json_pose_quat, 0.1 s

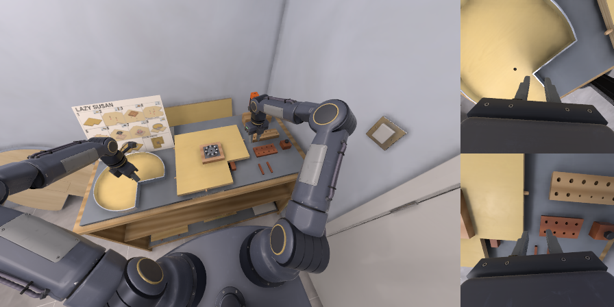R 576 -285 124, 0 0 -100, 18 -98 0, 36. L 500 335 100, 0 -1 -100, -68 -73 1, 30. Base. Head -14 52. Camera 47 -18 739, 60 -15 -79, -24 -97 0
{"right": {"position": [0.576, -0.285, 0.124], "rotation": [0.001, -0.996, -0.091, 0.001], "gripper": 0.036}, "left": {"position": [0.500, 0.335, 0.100], "rotation": [0.006, 0.931, -0.364, 0.001], "gripper": 0.030}, "base": [0.000, 0.000, 0.000], "head": [-0.243, 0.906]}

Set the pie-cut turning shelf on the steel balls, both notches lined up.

{"right": {"position": [0.572, -0.350, 0.125], "rotation": [0.001, -0.993, -0.119, 0.001]}, "left": {"position": [0.500, 0.337, 0.092], "rotation": [0.000, 0.927, -0.374, 0.000]}}
